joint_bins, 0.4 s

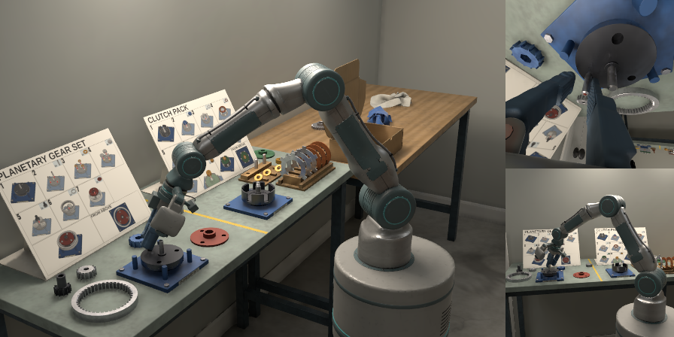R joints -45 25 95 -5 31 9, 513 469 69, 36 31 -88, -64 77 0, 25. Torso joints 19. Base. Camera -450 1593 838, 46 -81 -36, -87 -49 -2

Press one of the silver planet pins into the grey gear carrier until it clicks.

128 122 120 128 142 129 72 128 128 128 128
